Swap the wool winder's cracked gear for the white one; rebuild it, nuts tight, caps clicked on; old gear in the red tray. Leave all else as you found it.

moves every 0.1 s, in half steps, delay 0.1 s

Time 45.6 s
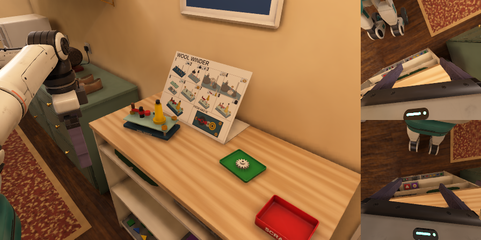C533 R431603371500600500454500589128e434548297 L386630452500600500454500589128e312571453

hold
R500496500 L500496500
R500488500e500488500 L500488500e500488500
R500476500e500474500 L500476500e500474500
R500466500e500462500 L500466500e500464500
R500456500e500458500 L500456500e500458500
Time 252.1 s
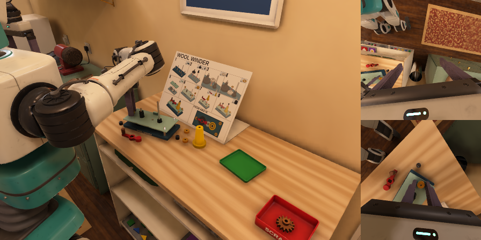C533 R440643483500600500496500600031e473559418 L342586486500600500411500546128e280526444

R500500500500384500500
R500500500500384500500
R500500500500384500500
R500500500500386500500
R500500500500394500469
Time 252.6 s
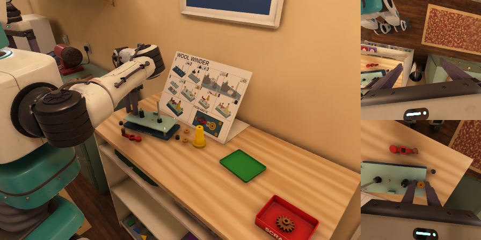C533 R440643483500600500406500533031e474561417 L342586486500600500411500546128e280526444

R502500500500434500500
R502500500500476500500
R500500500
hold
hold
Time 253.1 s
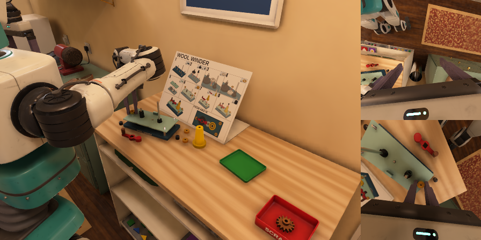C533 R440643483500600500400500493023e474562417 L342586486500600500411500546128e280526444

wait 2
R500500500500548500500e495490503
R500500500500596500500
R500500500500614500500
R500500500500616500500
R500500500500616500500
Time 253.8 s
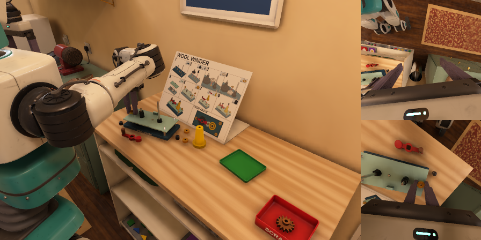C533 R440643483500600500418500557023e474560417 L342586486500600500411500546128e280526444

R500500500500616500500
R500500500500616500500
R500500500500614500500
R500500500500614500500
R500500500500616500500e493488503
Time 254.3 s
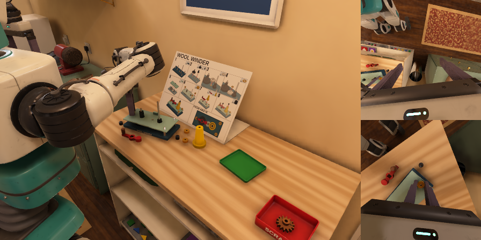C533 R440643483500600500502500600023e473559417 L342586486500600500411500546128e280526444

R500500500500616500500
R500500500500616500500
R500500500500616500500
R500500500500614500500
R500500500500614500500e494488501
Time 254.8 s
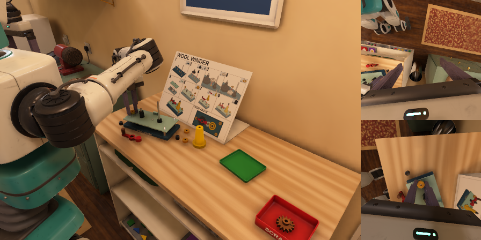C533 R440643483500600500594500534023e472556418 L342586486500600500411500546128e280526444

R500500500500616500500
R500500500500616500500
R500500500500616500500
R500500500500616500500
R500500500500616500500e492482499
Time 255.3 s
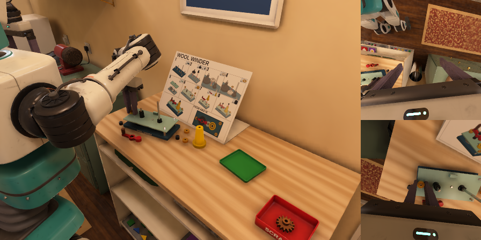C533 R440643483500600500574500432023e470553418 L342586486500600500411500546128e280527443

R500500500500614500500
R500500500500614500500
R500500500500616500500
R500500500500608500510
R500500500500566500507
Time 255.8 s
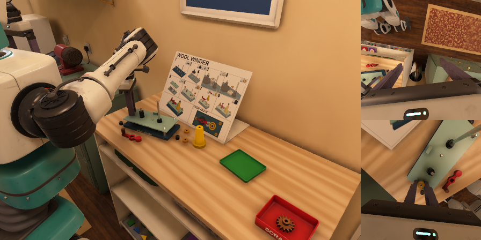C533 R440643483500600500475500403023e468549418 L342586486500600500411500546128e280527443

R500500500500524500500
hold
hold
hold
R500500500500492500500
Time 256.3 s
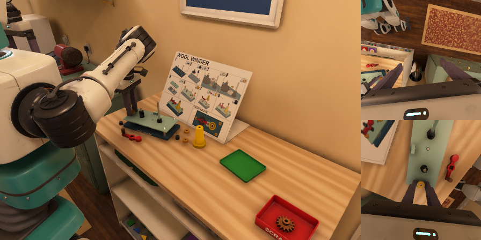C533 R440643483500600500456500410030e468549418 L342586486500600500411500546128e280527443

R500500500500450500500
R500500500500408500500
R500500500500390500500
R500500500500386500500
R500500500500384500500
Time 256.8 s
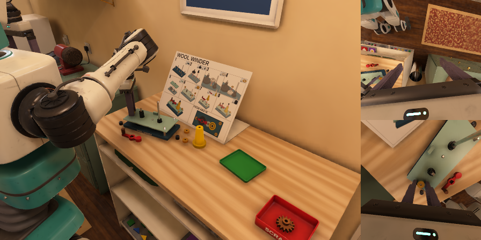C533 R440643483500600500523500403030e470552418 L342586486500600500411500546128e280527443

R502500500500384500500
R502500500502384500500
R500502500502384500500e506504499
R498500500500384500500
R500500500500386500500
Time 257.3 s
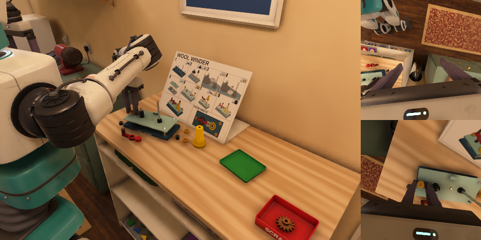C533 R440643483500600500594500465030e471554418 L342586486500600500411500546128e280526443

R500500500500386500500
R500500500500384500500
R500500500500384500500
R500500500500386500500
R500502500500386500500
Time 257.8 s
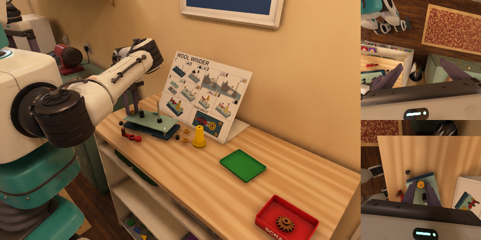C533 R440643483500600500574500567030e473557418 L342586486500600500411500546128e280526444

R500502500500384500500
R500500500500384500500
R500498500500384500500
R500500500500386500500
R500500500500386500500e497504504
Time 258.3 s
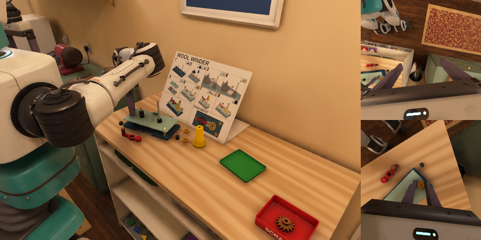C533 R440643483500600500475500597030e474560417 L342586486500600500411500546128e280526444

R500500500500384500500
R500500500500384500500
R500500498500386498500
R500500500500394498470
R500502500500432500500
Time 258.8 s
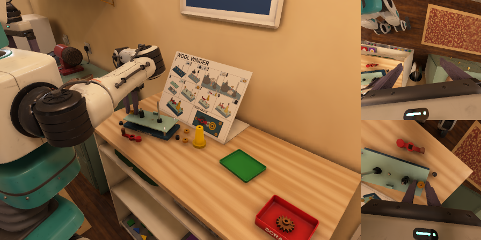C533 R440643483500600500403500523030e474561417 L342586486500600500411500546128e280526444

hold
hold
R500500500500500500500
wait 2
R500500500500548500500
R500500500500598500500
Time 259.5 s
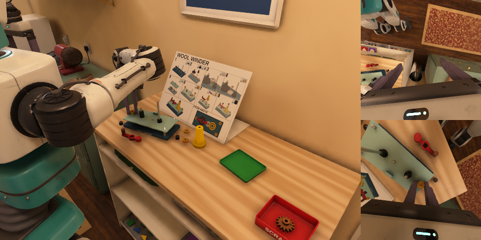C533 R440643483500600500400500497023e474562417 L342586486500600500411500546128e280526444

R500500500500614500500e496486501
R500500500500614500500
R500500500500616500500
R500500500500616500500
R500500500500616500500
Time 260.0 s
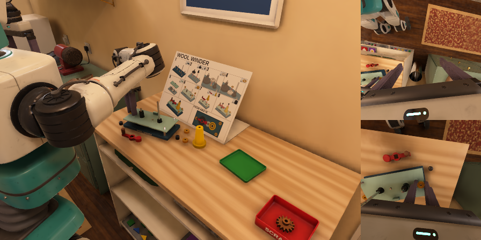C533 R440644483500600500450500587023e473559417 L342586486500600500411500546128e280526444

R500500500500616500500
R500500500500614500500
R500500500500614500500
R500500500500616500500
R500500500500616500500e496486499
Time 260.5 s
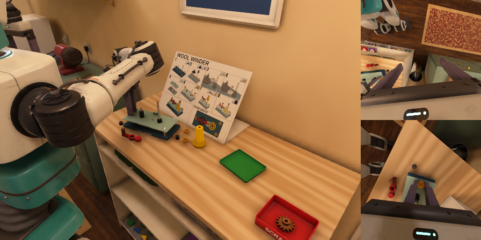C533 R440644483500600500553500585023e473558418 L342586486500600500411500546128e280526444

R500500500500616500500
R500500500500616500500
R500500500500614500500
R500500500500614500500
R500500500500616500500
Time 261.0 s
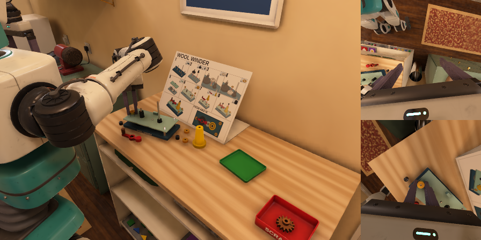C533 R440644483500600500600500502023e472556418 L342586486500600500411500546128e280526444

R500500500500616500500
R500500500500616500500e492484501
R500500500500616500500
R500500500500616500500
R500500500500614500500
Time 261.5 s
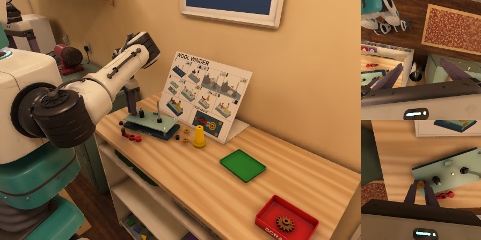C533 R440644483500600500538500408023e470552418 L342586486500600500411500546128e280527444

R500500500500614500500
R500500500500608500510
R500500500500568500507
R500500500500524500500
hold
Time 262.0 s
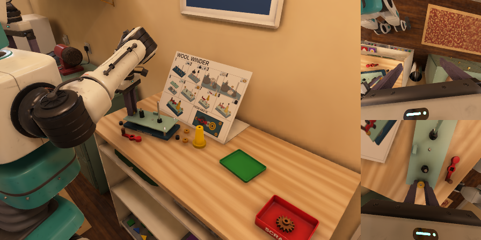C533 R440644483500600500458500409023e468549418 L342586486500600500411500546128e280527444

R500500500500492500500
R500500500500450500500
R500500500500408500500
R500500500500388500500
R502500500500384500500e504508501
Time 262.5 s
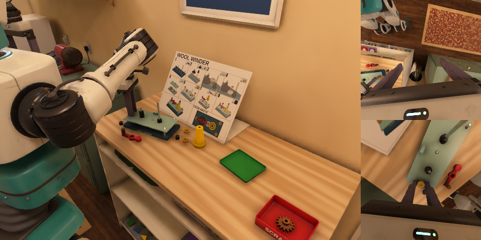C533 R440644483500600500490500400030e469551418 L342586486500600500411500546128e280527444

R500500500500384500500
R500500500500386500500
R500500500500386500500
R500500500502384500500
R500500500502384500500
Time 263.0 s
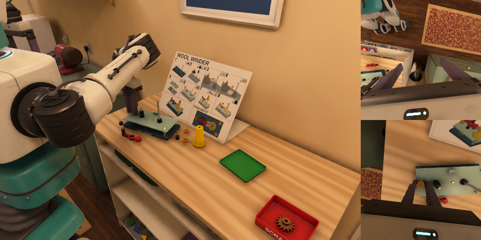C533 R440644483500600500584500445030e471554418 L342586486500600500411500546128e280526444

R500500500500384500500
R500500500500386500500
R500500500500386500500
R500500500500384500500
R500502500500384500500
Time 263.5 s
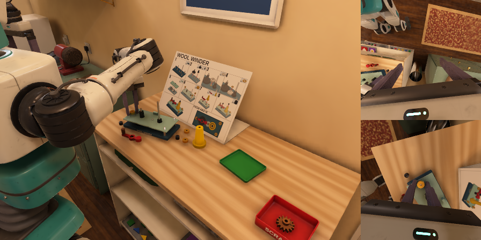C533 R440643483500600500587500549030e473557418 L342586486500600500411500546128e280526444

R500500500500384500500
R500500500500386500500
R500500500500386500500e500502500
R500502500500384500500
R500500500500384500500
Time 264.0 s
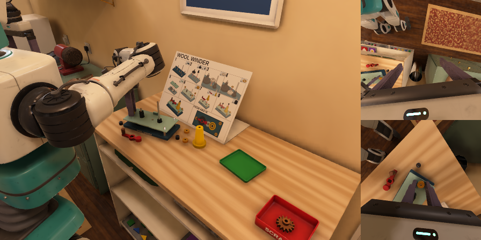C533 R440644483500600500486500599030e474559417 L342586486500600500411500546128e280527443

R500500500500386500500
R500500500500386500500
R500500500500384500500
R500500500500384500500
R500500500500392498469
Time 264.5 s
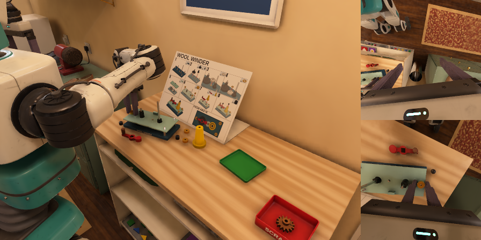C533 R440644483499600500410499543030e474561417 L342586486500600500411500546128e280527443

R500500500500434498500
R498500500500476500500
R500500500
hold
hold
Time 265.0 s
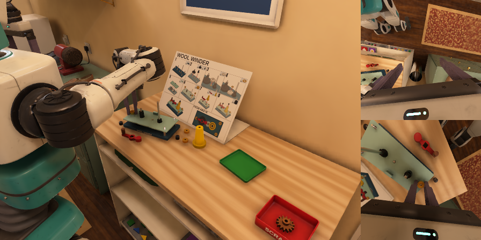C533 R440644483500600500400500492022e474562417 L342586486500600500411500546128e280527443

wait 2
R500500500500546500500
R500500500500592500500e495492503
R500500500500606500500
R500500500500608500500
R500500500500608500500
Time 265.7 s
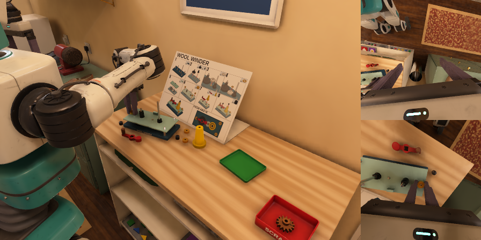C533 R440644483500600500422500562022e474561417 L342586486500600500411500546128e280527443

R500500500500608500500
R500500500500608500500
R500500500500608500500e496488501
R500500500500608500500
R500500500500608500500
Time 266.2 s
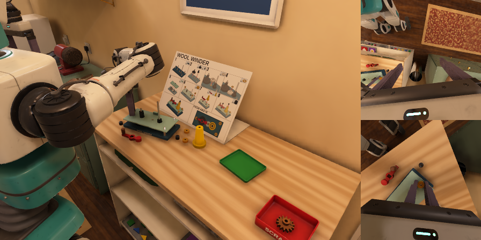C533 R440644483500600500512500599022e473559418 L342586486500600500411500546128e280526444

R500500500500608500500
R500500500500608500500
R500500500500608500500
R500500500500608500500
R500500500500608500500e496486499
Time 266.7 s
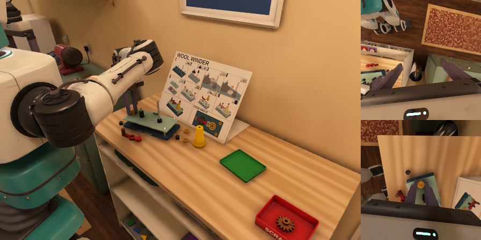C533 R440644483500600500586500551022e472558418 L342586486500600500411500546128e280526444

R500500500500608500500
R500500500500608500500
R500500500500608500500
R500500500500608500500
R500500500500606500500
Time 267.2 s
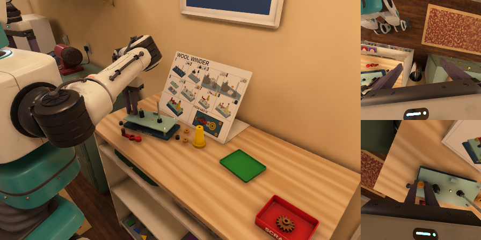C533 R440644483500600500588500453022e471555418 L342586486500600500411500546128e280526444

R500500500500592500500
R500500500500578500500
R500500500500572500500e492486501
R500500500500572500500
R500500500500572500500
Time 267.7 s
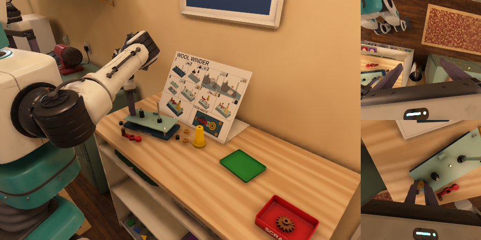C533 R440644483500600500521500402022e469551418 L342586486500600500411500546128e280527443

R500500500500570500500
R500500500500554500500
R500500500500494500500
hold
hold
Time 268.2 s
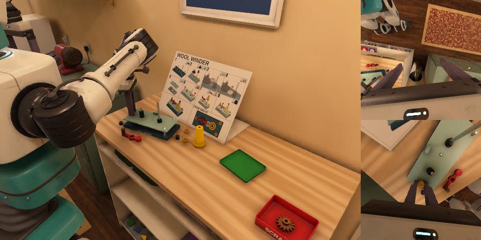C533 R440644483500600500497500400022e469551418 L342586486500600500411500546128e280527443

hold
hold
R500500500500520500500
R500500500500540500500
R500500500500552500500
R500500500500554500500
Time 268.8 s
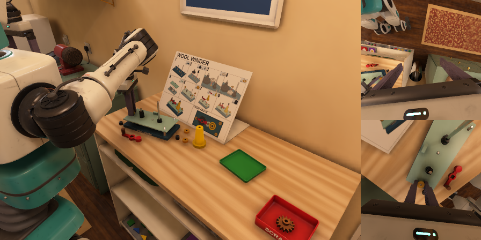C533 R440644483500600500475500403022e469550418 L342586486500600500411500546128e280527443

R500500500500554500500
R500500500500550500513
R500500500500532500500
hold
R500500500498504500500
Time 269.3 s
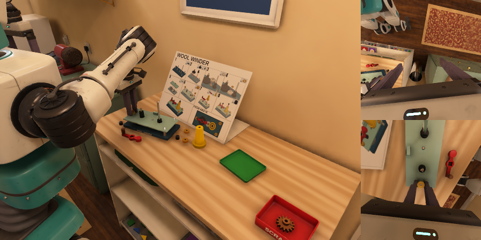C533 R440644483500600500445500417034e468549418 L342586486500600500411500546128e280527443

hold
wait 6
R500500502
hold
hold
hold
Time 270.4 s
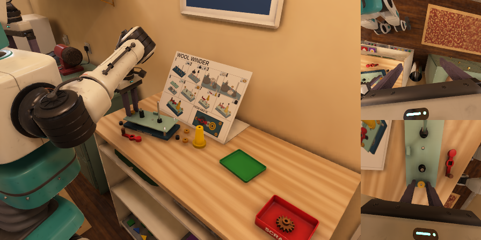C533 R440644483500600499444500417036e467549419 L342586486500600500411500546128e280527443

R500486500
R502470498502498500500
R509444493502488500500
R520424487500470500500
R538418476498442500500
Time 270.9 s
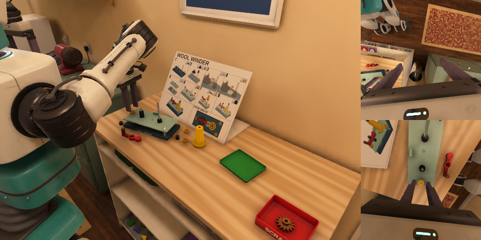C533 R442632482500600501453501412036e471542416 L342586486500600500411500546128e280527444

R554426464498416500500
R564440458500402500500
R566456456500396500500
R566470456498394500500
R568480456498394500500e556498453
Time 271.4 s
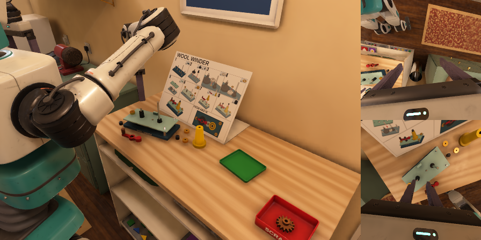C533 R458618471500600501540501409036e488536403 L342586486500600500411500546128e280527443

R568488456498394500500e555504450
R568494454498394500500e551508452
R568502454500392500500
R568508456500392500500
R566520456498394500500
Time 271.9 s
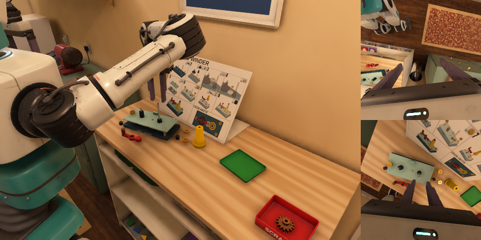C533 R477617458500600501599500486036e503539388 L342586486500600500411500546128e280527444

R566530456498394498500
R566544456500396500500
R566558458500398500500e532532453
R557574463500410500500
R546586469500426500500
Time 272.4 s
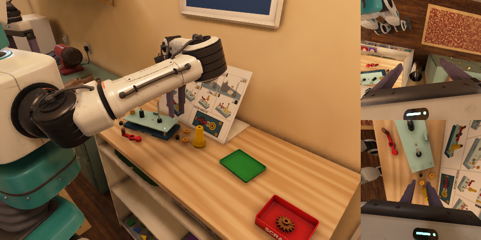C533 R493628448500600500575500567036e511546377 L342586486500600500411500546128e280527443

R532592479500448500500
R520588487500468498500
R509564493500486498500
R502540498500496500500
R500518500
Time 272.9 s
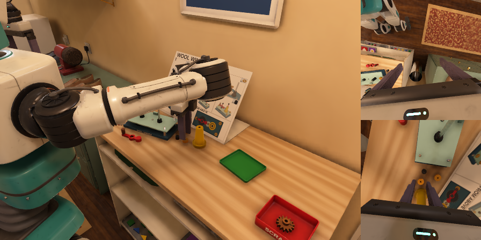C533 R499649443500600500547500588036e514557373 L342586486500600500411500546128e280527443

hold
R500500500
hold
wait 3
R500510500500510500500
R500520500500520500500
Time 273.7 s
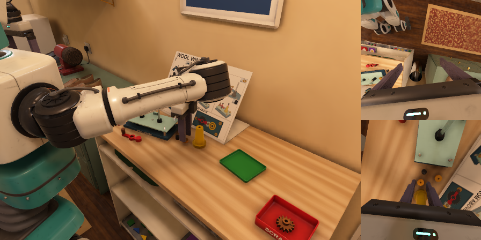C533 R500651443500600500550500587036e514558374 L342586486500600500411500546128e280527443

R498524500500516500500
R500520500
R500512500
hold
hold
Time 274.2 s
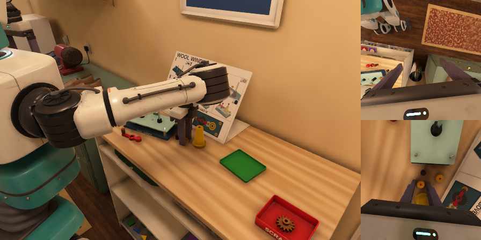C533 R499656443500600500556500583036e514560375 L342586486500600500411500546128e280527443

R500500500500500500464
hold
hold
hold
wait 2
R500488500
